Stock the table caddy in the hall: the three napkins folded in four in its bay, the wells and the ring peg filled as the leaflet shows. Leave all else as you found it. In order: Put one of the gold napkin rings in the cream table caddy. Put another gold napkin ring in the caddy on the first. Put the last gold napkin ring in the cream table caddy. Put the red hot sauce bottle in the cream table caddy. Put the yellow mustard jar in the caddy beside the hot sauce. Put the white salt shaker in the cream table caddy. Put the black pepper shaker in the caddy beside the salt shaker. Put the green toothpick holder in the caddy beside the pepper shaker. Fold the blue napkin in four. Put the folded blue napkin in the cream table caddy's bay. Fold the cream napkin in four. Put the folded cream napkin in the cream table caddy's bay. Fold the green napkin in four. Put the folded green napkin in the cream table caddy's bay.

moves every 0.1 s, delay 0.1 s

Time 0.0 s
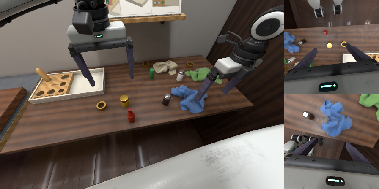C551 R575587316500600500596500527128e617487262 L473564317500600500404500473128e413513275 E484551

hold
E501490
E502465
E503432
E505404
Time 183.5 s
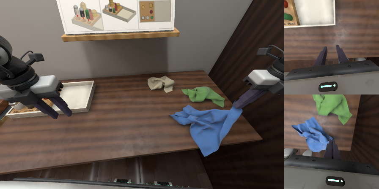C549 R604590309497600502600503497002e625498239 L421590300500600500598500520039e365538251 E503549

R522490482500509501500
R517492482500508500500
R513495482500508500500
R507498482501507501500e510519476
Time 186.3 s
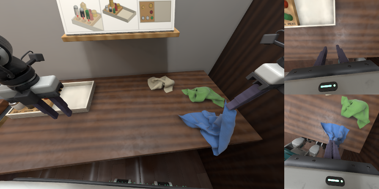C549 R580577300485599506597514522002e634536240 L421590300500600500598500520039e365538251 E503549

R496496501500497501500
R498497501
hold
hold
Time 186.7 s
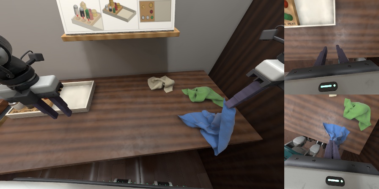C549 R578575300483598505595515526002e633535242 L421590300500600500598500520039e365538251 E503549

hold
hold
hold
hold
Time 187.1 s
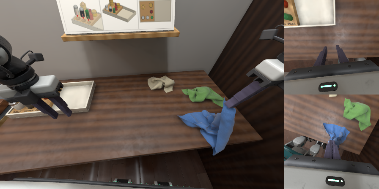C549 R578575300483598505595515526002e633535242 L421590300500600500598500520039e365538251 E503549

hold
hold
hold
R498498501 L501500501501502500500
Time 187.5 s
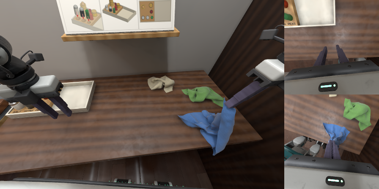C549 R578575300483598505596515526002e633535242 L421590300500600500598500520039e365538251 E503549

R496495502500500501500 L502500501503505499500
R494490503500500503500 L504499502505508499500
R491487504500499504500 L505498503506511499500
R490485506500499504500 L507498504507513499500
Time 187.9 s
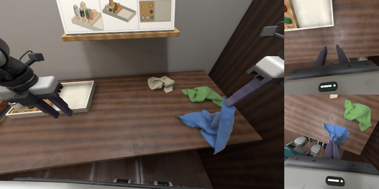C549 R576572301480598505595518526002e632534244 L422590301501600506599498511039e365537249 E503549

R489484506499500505500 L507499504508514499500
R489483506499500505500 L507499503508514498500
R489483506500500505500 L507498503508514498500
R489484506500500505500 L508497504508514498500
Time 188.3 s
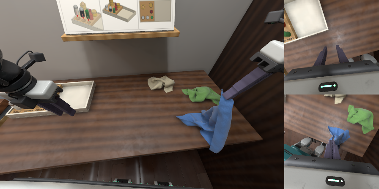C549 R572566303474597504594524526002e631534248 L425589302505599515600496492039e364536245 E503549

R489484506500500505500 L508498503508514498500
R489484506500499505500 L508498503508515498500
R488483506499499506500 L508498503509515498500
R489483506499500505500 L508498503509514499500
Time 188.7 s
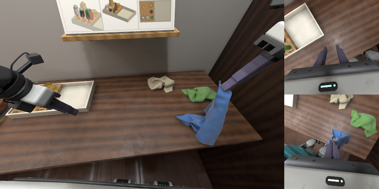C549 R567558306467594504591531526002e629532252 L428588303512596525595496469039e362535239 E503549

R488484505500500505500 L508498503508514498500
R486483505500500505500 L509497503507513497500
R483482505499500505500 L510497502507512496503
R479482504499500505500 L512498500507512494500
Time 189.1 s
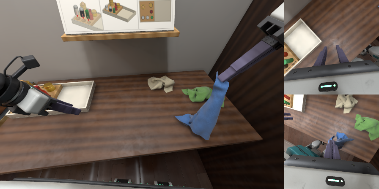C549 R560550309459591503588539526002e625530259 L433587305523591535585499447039e361531231 E503549

R475481502499500506500 L513498499507511492504
R473480501498499506500e490490513 L514497499507511491500
R472481502498499506500e488490515 L515497499507511491500
R471481502499500506500 L515496499507510491500
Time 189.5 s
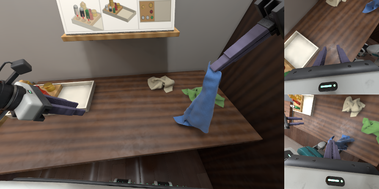C549 R551542310452588500585546526002e622527264 L438586305537585538576496435043e361529224 E503549

R471481501499500506500 L514496499507510491500
R472480501498499505500 L514496498506510491500
R472480502498499505500 L514497498506510491504
R471480502498500506500 L514497498507510491500
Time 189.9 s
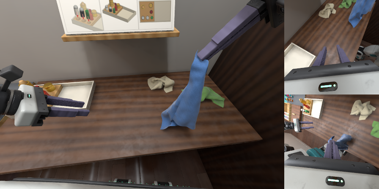C549 R538534311446584498581553525002e616524271 L444584304554574539564494423043e362527219 E503549

R471480501499500506500 L514496498507510491500
R472480501499500506500 L514496498507510491500
R472480502498500506500 L514496497507511492500
R472480502498499506500 L514496497507511492500
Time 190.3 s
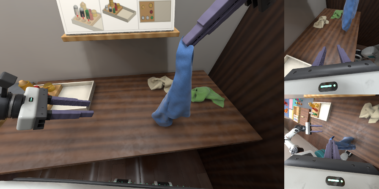C549 R524524311438578495575561524002e607520278 L451583303571560536548495413047e362528218 E503549

R472480502499499506500 L514496497506510491500
R473481501499500505500e485490508 L512496497506509492500
R476483501498500505500e487491506 L511496497506509493503
R482487501499500504500 L509497498505507494500
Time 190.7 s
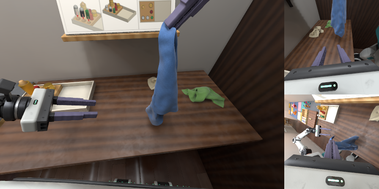C549 R513516312433574493571567523002e601517282 L456581302582549530536497407047e361530220 E503549

R489492501 L506498499503504496500
R495496500500500501500
L501500499500501500500
hold
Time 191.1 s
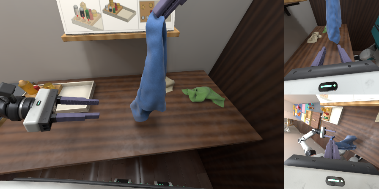C549 R507512312430571492568569523002e597515283 L459580301587542527529500404050e361532222 E503549

hold
R500500500
hold
hold
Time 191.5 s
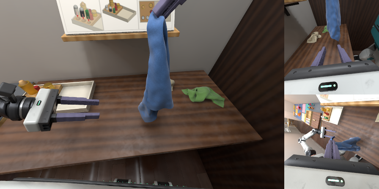C549 R507512312430571492568570522002e597515283 L459580301587542526529500404050e361532223 E503549

hold
hold
hold
hold
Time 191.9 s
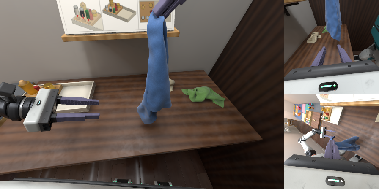C549 R507512313430571492568570522002e597515283 L459580301587542526529500404050e361532223 E503549

hold
hold
hold
hold
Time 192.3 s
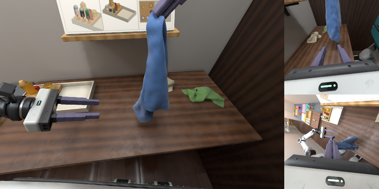C549 R507512312430571492568570522002e597515283 L459580301587542526529500404050e361532223 E503549

hold
hold
hold
hold
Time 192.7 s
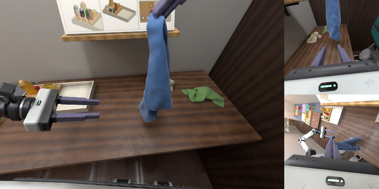C549 R507512312430571492568570523002e597515283 L459580301587542526529500404050e361532223 E503549

hold
hold
hold
hold
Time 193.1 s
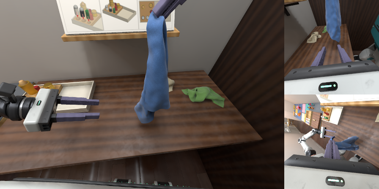C549 R507512312430571492568570522002e597515283 L459580301587542526529500404050e361532223 E503549

hold
hold
hold
hold
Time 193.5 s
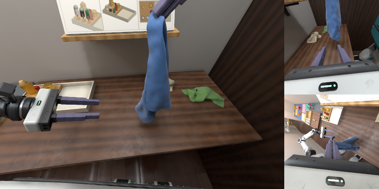C549 R507512312430571492568570522002e597515283 L459580301587542526529500404050e361532223 E503549

hold
hold
hold
hold
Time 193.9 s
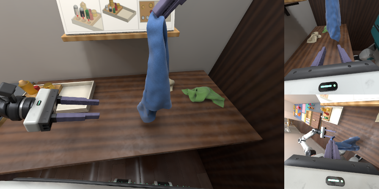C549 R507512312430571492568570522002e597515283 L459580301587542526529500404050e361532223 E503549

hold
hold
hold
hold
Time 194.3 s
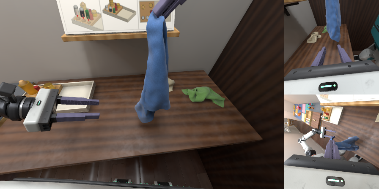C549 R507512312430571492568570522002e597515283 L459580301587542526529500404050e361532223 E503549

hold
hold
hold
hold
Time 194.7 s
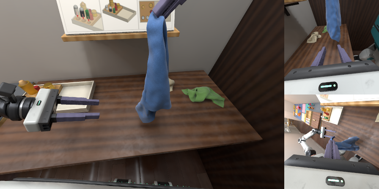C549 R507512312430571492568570522002e597515283 L459580301587542526529500404050e361532223 E503549

hold
hold
hold
hold
hold
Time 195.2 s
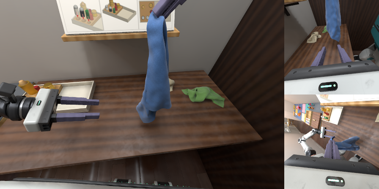C549 R507512312430571492568570522002e597515283 L459580301587542526529500404050e361532223 E503549

hold
hold
hold
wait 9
R500500500498502500500
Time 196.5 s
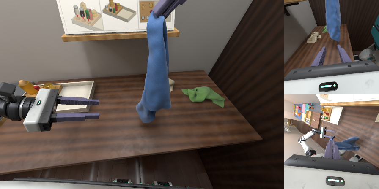C549 R507512312430571492568570522002e597515283 L459580301587542526529500404050e361532223 E503549

R500500500496504500500
R499499500494506500500
R499499500492509499500
R499499500491511499500
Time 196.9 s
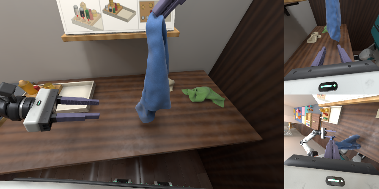C549 R507512313430571492570570509002e598514283 L459580301587542526529500404050e361532223 E503549

R499499500490512499500
R499499500490512499500
R499499500490512498500
R499499500489512498500
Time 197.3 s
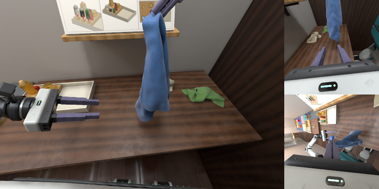C549 R507511313430571494571569489002e599513282 L459580301587542526529500404050e361532223 E503549

R499499500489512499500
R499500500490512499500
R499500500490512499500
R499499500490512499500
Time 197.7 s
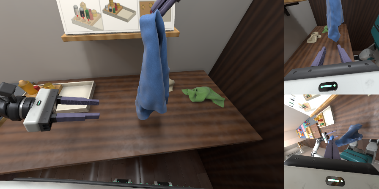C549 R506511313431572496568564464002e599511281 L459580301587542526529500404050e361532223 E503549

R499499500489512498500
R499499499489512498500
R499499499490512499500e502492496
R499499500490512499500
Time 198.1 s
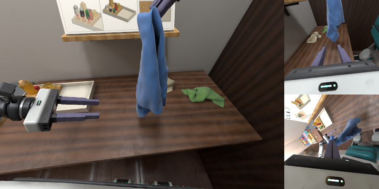C549 R506511312432573497560553440002e599508280 L459580301587542526529500404050e361532223 E503549

R499499500490512499500
R499500500490512499500
R499499500490512499500
R499499500489512499500
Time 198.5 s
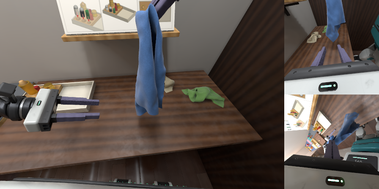C549 R505511312432574498549543424002e600507279 L459580301587542526529500404050e361532223 E503549

R499499500489512499500
R499499500490513499500
R499499500490513499500
R499500499490512500500
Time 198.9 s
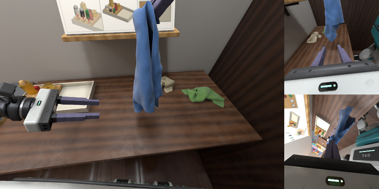C549 R505510312433574499534529410002e599505278 L459580301587542526529500404050e361532223 E503549

R499500500490512500500
R499499500490512500500
R498498500490513500500
R498499500490513499500
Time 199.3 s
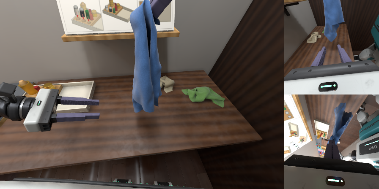C549 R504510312433574500513512402002e600503277 L459580301587542526529500404050e361532223 E503549

R499500500491512499500e501493495
R499500500491512500500
R499499499490513500500
R499499499490513500500
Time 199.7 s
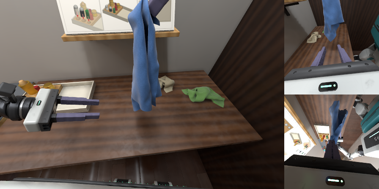C549 R504510312434575502496499400002e600501275 L459580301587542526529500404050e361532223 E503549

R499500500490512500500
R499500500490512500500
R499499499490512499500e499488493
R498499499490512499500e500474481
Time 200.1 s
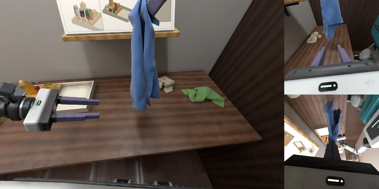C549 R503510312434575502477483404002e600499274 L459580301587542526529500404050e361532222 E503549

R498499499490512500500e499464472
R499499500491512500500e497465471
R500499500492511500500e493471475
R500500500494508500500e493479482
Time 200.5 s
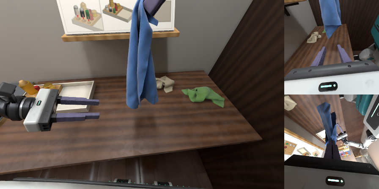C549 R503509312435576503461470413002e599486264 L459580301587542526529500404050e361532223 E503549

R500499501497505500500
R500500500498503499500e497494495
hold
R500499500500500500500
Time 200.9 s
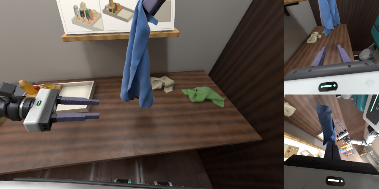C549 R503509312436577504454465418002e597479259 L459580301587542526529500404050e361532223 E503549

hold
hold
hold
hold
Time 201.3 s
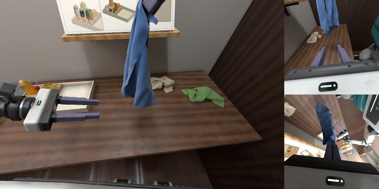C549 R503509312436576504455466418002e597479259 L459580301587542526529500404050e361532223 E503549

hold
hold
hold
hold
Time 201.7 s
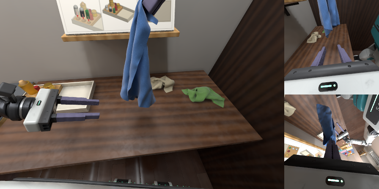C549 R503509312436576504455466418002e597479259 L459580301587542526529500404050e361532223 E503549

hold
hold
hold
hold
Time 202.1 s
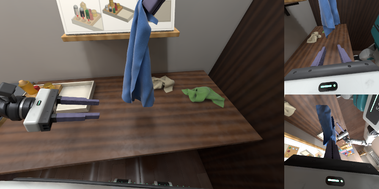C549 R503509312436576504455466418002e597479259 L459580301587542526529500404050e361532223 E503549

hold
hold
hold
hold
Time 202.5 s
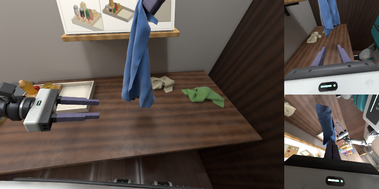C549 R503509312436576504455466418002e597479259 L459580301587542526529500404050e361532223 E503549

hold
hold
hold
hold
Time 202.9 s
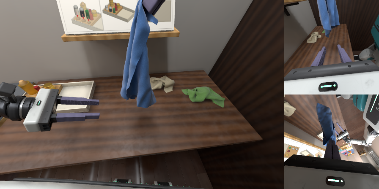C549 R503509312436577504455466418002e597479259 L459580301587542526529500404050e361532223 E503549

hold
hold
hold
hold
hold
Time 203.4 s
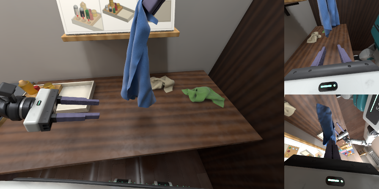C549 R503509312436577504455466418002e597479259 L459580301587542526529500404050e361532223 E503549

hold
hold
hold
hold
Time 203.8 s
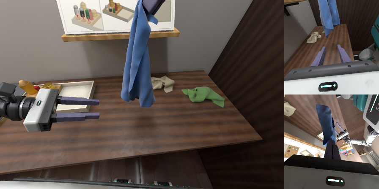C549 R503509312436577504455466418002e597479259 L459580301587542526529500404050e361532223 E503549

R504503501501498500500 L497500500500500501500
R509506502502496500500 L493501500499499503500
R516510504503493499500 L488502499498499505500
R522513506505491498500 L484502498498499507500
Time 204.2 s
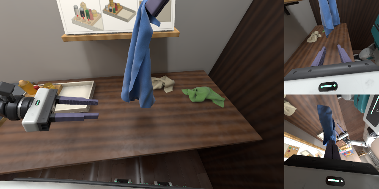C549 R505510312436576503457467416002e599481259 L458580301586544526529500404050e361531222 E503549

R525516508506489498500 L481503498497498509500
R527517508506488498500e512512502 L480503498496498509500
R528518508506488498500e511512501 L479502498497498509500e501499491
R528518508507488498500e511513502 L478502498497498509500
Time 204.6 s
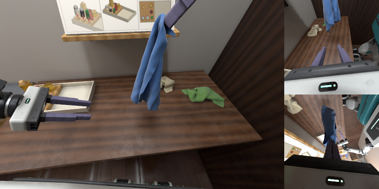C549 R515517315437578499471476408002e604486261 L450582300579556526532499405050e362529218 E503549

R528517508507488498500e511516504 L479502497497498509500
R528517508506488498500e511520507 L479503497497498509500
R528518508506488498500 L479503498496498509500
R527518508507488498500 L479502498496499510500
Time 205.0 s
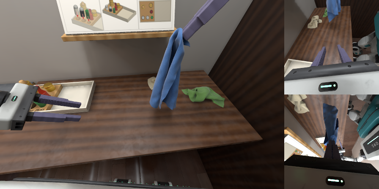C549 R529526319440580495490487401002e610496263 L439582299568568526535500406050e362528213 E503549

R521520506507488497500 L479502498496499510500
R514524504507488496500 L478502498496499510500
R504528502507489495500 L478502498496499511500
R496530500507490495500 L479503498496500511500
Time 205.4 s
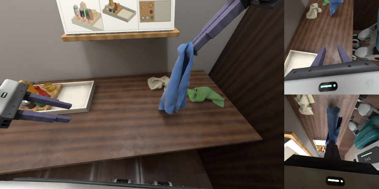C549 R537534321444583494507497400002e612500264 L430583298558578523537500407050e362527213 E503549

R490529498505492496500 L482503498496500510500
R485528497503495497500e498503504 L485502498497500508500
R481526496502498499500e497501504 L488502498498500506500
R478524495 L490502498498500504500
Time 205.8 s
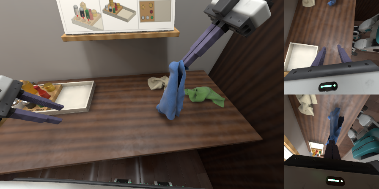C549 R533547321450587494519503402002e612502266 L422584297546587519537500407050e362527215 E503549

R477524495 L491502498498500504500
R478524495 L492501499498500504500
R478524495 L492501499498500504500
R477524495 L492502499499500504500
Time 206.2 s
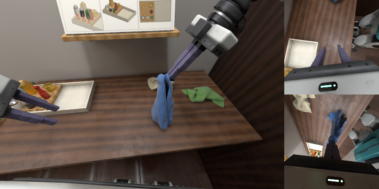C549 R523558319450587494519504402002e610504269 L418585297540590516537500407050e362527216 E503549

R477524496 L491502498499500504500
R478524496 L491502498498500503500
R478523495e488501510 L491502499498500503500
R478524495 L492501499499500504500
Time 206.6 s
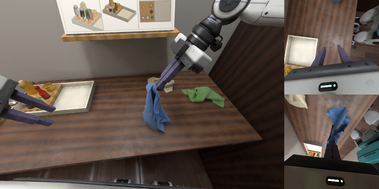C549 R513569317450587494519504402002e606506274 L414586296535593514537500407050e362527217 E503549

R477523495 L492501498499500504500
R478524495 L492501498498500504500
R478524496 L491502499498500504500
R477524495 L491502499498500504500
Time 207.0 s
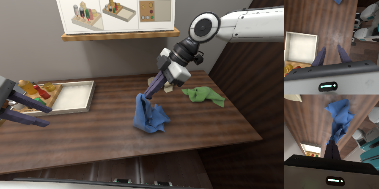C549 R503580315450587494519504402002e599508279 L411586295529595512537500407050e362527218 E503549

R478524495 L491501499499500504500
R478524495 L491501498499500504497
R478524495e480504511 L492502498499500503500
R477523495 L492502498498500503494
